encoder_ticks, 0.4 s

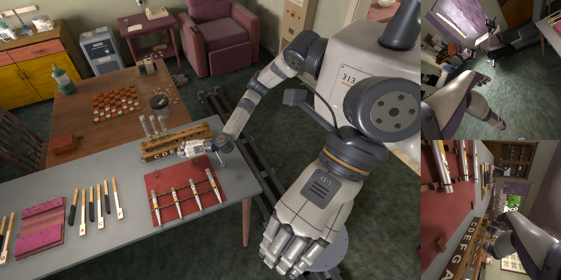R joints -19 39 -10 99 -40 -65 39, 392 -547 925, -6 -83 -56, 97 -17 15, 29, tips 15 25 124, 23 69 125, 6 69 125, -10 40 66, -21 39 60. L joints 105 30 -72 97 72 -98 63, 572 88 1416, 0 0 -100, -100 0 0, 96, tips 15 12 123, 21 -106 124, 4 -106 125, -13 -107 122, -28 -104 102. Torso joints 897. Base. Camera 748 147 1816, -40 -55 -74, -74 67 -10
1836,2497,1936,3177,1590,1312,2490,29,15,25,124,23,69,125,6,69,125,-10,40,66,-21,39,60,3242,2386,1227,3151,2864,929,2764,96,15,12,123,21,-106,124,4,-106,125,-13,-107,122,-28,-104,102,897,0,0,2048

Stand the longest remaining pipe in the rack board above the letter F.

1782,2462,1974,3252,1672,1374,2567,29,15,25,124,23,69,125,6,69,125,-10,40,66,-21,39,60,3242,2386,1227,3151,2864,929,2764,96,15,12,123,21,-106,124,4,-106,125,-13,-107,122,-28,-104,102,897,0,0,2048
